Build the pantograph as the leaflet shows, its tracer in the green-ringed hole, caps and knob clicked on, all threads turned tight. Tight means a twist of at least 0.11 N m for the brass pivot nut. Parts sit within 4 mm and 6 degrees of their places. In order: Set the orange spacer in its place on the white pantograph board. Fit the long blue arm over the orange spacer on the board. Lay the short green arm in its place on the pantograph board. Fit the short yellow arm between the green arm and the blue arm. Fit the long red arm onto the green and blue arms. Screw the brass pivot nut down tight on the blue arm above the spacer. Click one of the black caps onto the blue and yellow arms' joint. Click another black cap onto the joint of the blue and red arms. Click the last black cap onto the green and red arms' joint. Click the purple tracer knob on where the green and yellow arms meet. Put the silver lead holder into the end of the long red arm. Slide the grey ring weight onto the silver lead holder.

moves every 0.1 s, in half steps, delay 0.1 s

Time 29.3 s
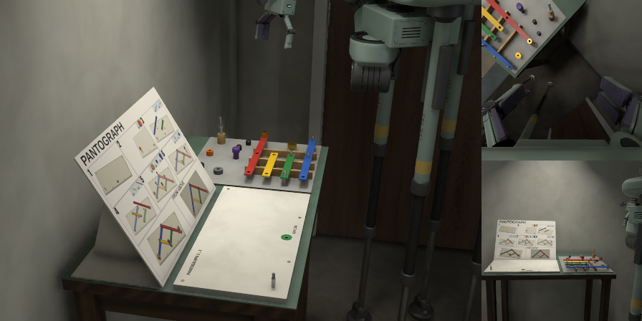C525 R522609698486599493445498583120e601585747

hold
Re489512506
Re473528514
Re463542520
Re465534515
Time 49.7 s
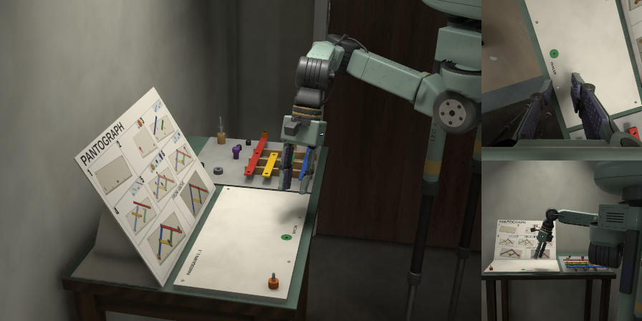C525 R528650549484595472413500549033e564604649

R524498615499482498500
R524498610499484498500
R522498611500484500500
R524498610500484500500
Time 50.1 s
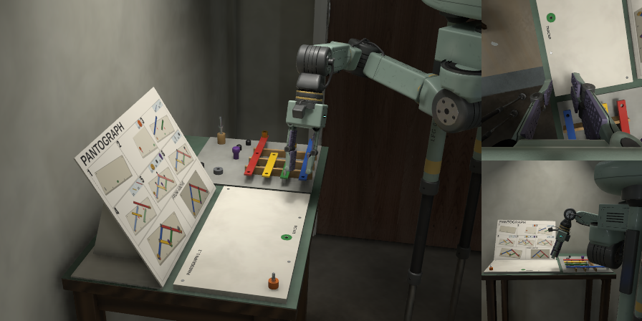C525 R533649573487594470407500538033e582611666

R523498613500484500500
R524498615500482500500
R524502609499484498500
R520510599499486498500
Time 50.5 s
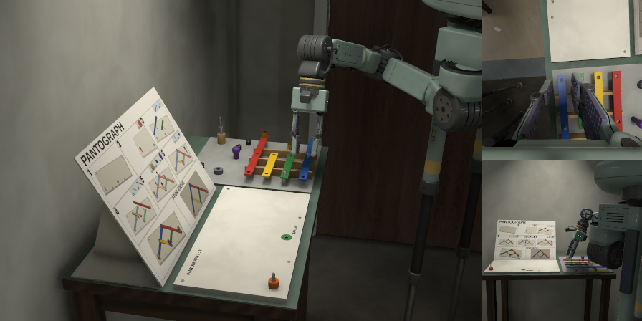C525 R538648596490594468404499527033e601619676

R514526565502490499500e537550507
R506536532502494499500
R502528510
hold
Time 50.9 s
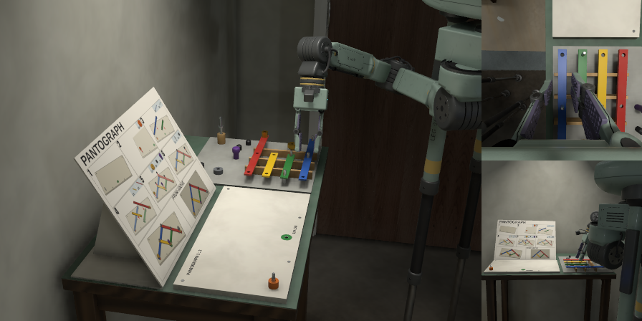C525 R541654608493594467402500521033e612629679

hold
hold
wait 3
R498500501
hold
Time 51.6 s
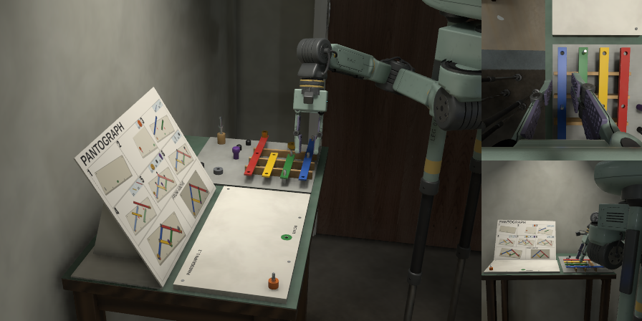C525 R541654608493594467402500521033e612629679

hold
hold
R500516500e499526498
R500530500e498542494
R499540498e500552494
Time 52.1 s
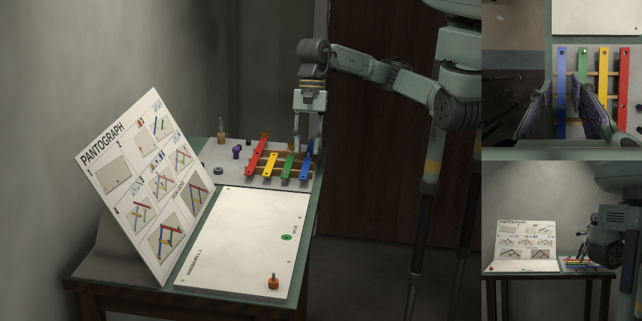C525 R540655608493594467402500521033e612631679

R500538500e502540493
R502536499e501542491
R500528500e502534493
R500516500e497524493
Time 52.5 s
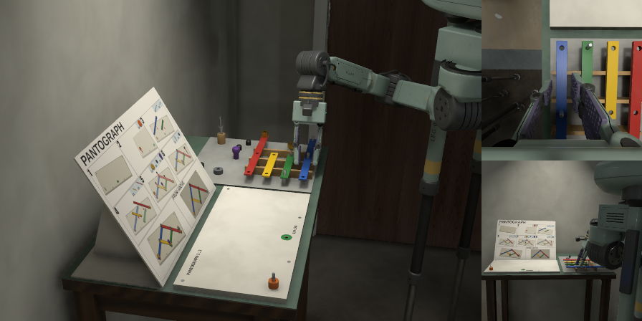C525 R540663608493594467402500521033e612640677

Re499508498
hold
hold
R500500500500500500466
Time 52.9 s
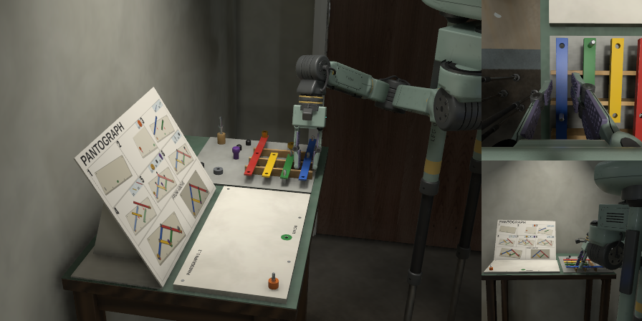C525 R541665608493594467402500521033e612643677

hold
hold
hold
hold
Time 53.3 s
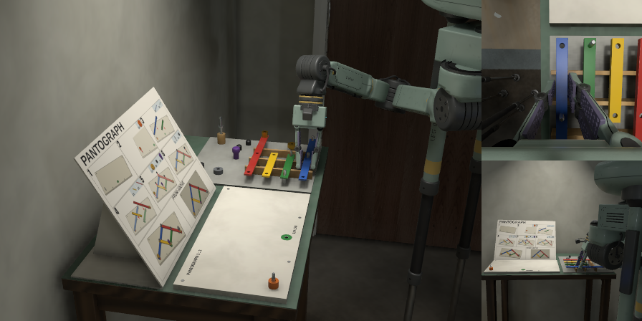C525 R541665608493594467402500521020e612643677

hold
hold
hold
hold
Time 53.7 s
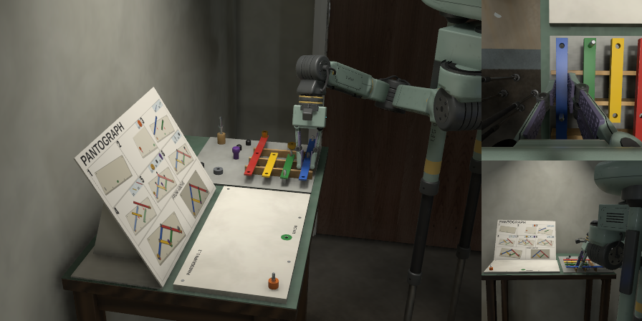C525 R541665608493594467402500521019e612643677

hold
R500472500
R498444494e486444507
R490424474500494500500e466412506
R482426447500488500500
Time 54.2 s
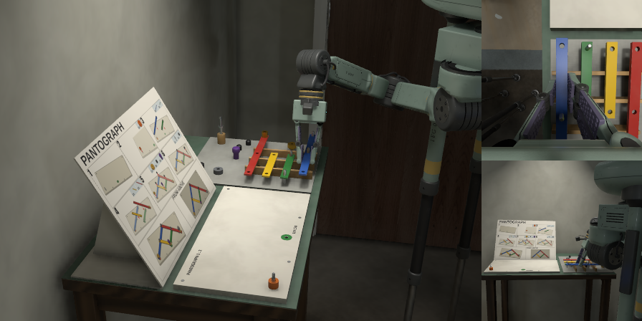C525 R540659608493594467402500521019e611638678

R471448417500484500500
R466480397500482500500
R463498390500480500500
R463502390500478500500
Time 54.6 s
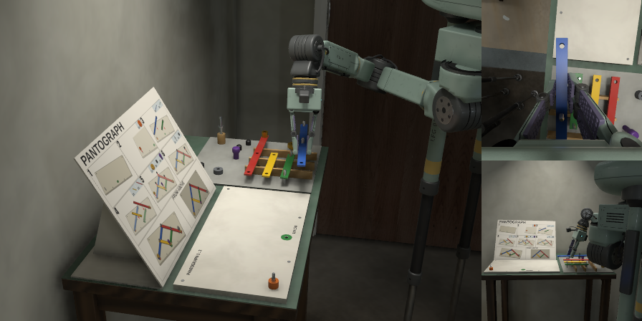C525 R535649592497594467401500510019e594626673

R463502390499478503500
R462504388499478503500
R463504390498480501500
R462504388500480500500
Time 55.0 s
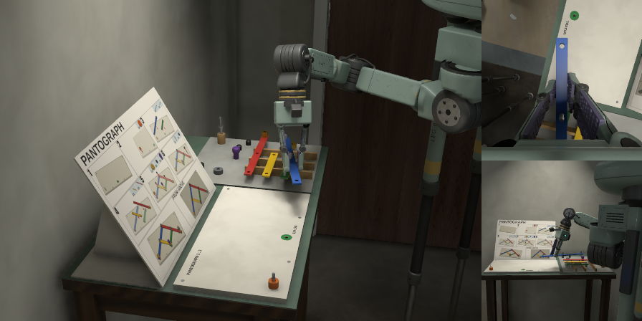C525 R527649566503594467400500492019e569621656

R461504391501480502500
R462504393499478503500
R463504390498478501500
R462504388498480501500
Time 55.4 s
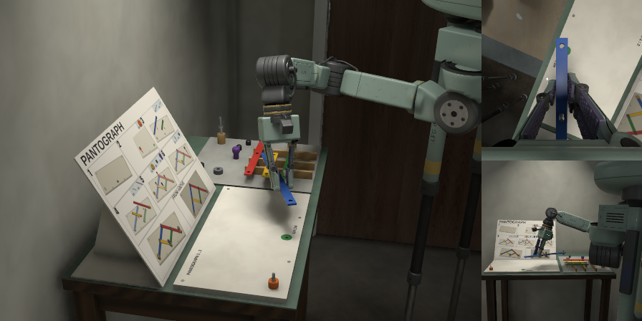C525 R520650546507594468402500479019e557619642

R462504388501480502500
R461502391501480502500
R461504391499478503500
R462506393499480503500
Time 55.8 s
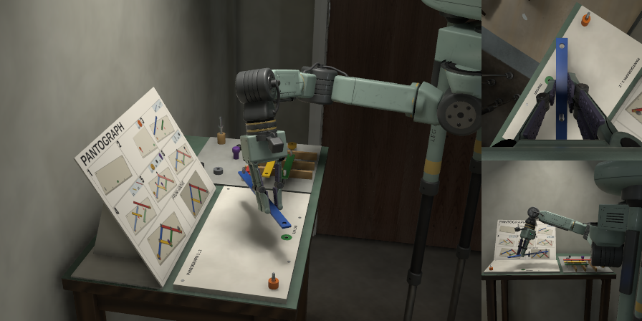C525 R512650523513594469406501465019e546617618

R465516400499482503500
R470528413499484503500
R480542446499490503500
R489544476501496502500
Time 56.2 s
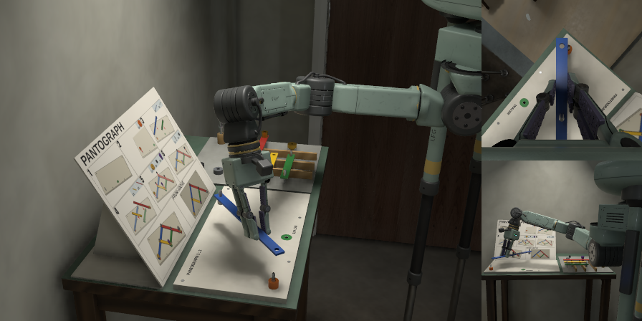C525 R505653502517594471413501452019e542616594

R494532496
hold
R499502503
hold
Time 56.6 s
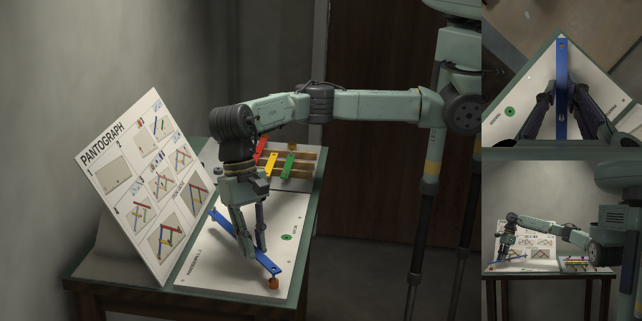C525 R504659499517594471413500450019e542619591

hold
hold
R500506500
R500514500
R500518500
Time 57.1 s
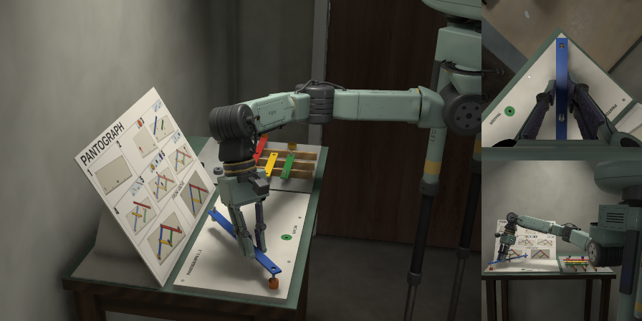C525 R504660499516594471413500450019e542619591

R500518500
R500514500
R498512501
R500506500
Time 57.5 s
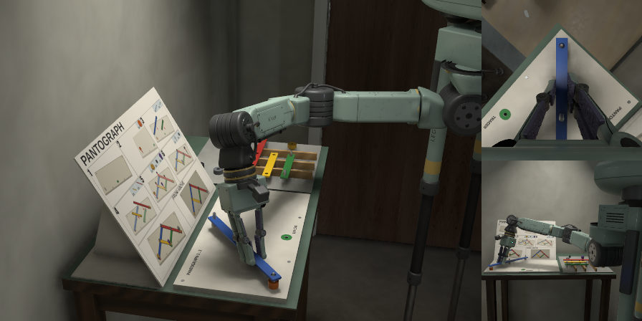C525 R504663499517594471413500450019e542621591

hold
R503502501
R501502502
hold
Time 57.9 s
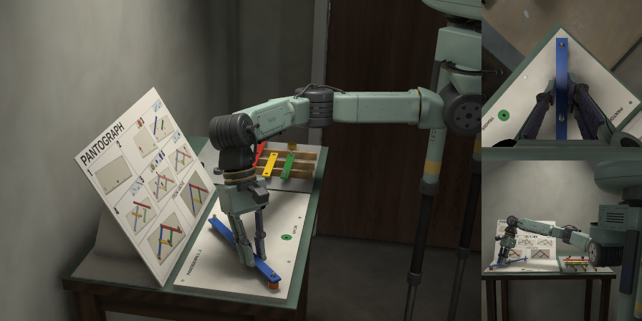C525 R504664499517594471413500450019e542621592

R497498499
R497500499
R500502500
R502504499
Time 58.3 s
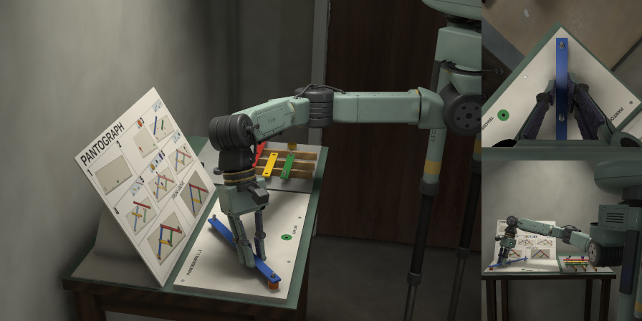C525 R504664499517594471414500450019e542621591

R500506500
R500504500
hold
hold
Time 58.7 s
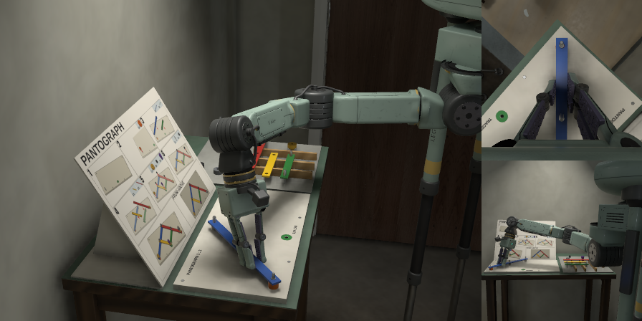C525 R504665499517594471413500450019e542622592

hold
R500500500500500500511
hold
hold
hold
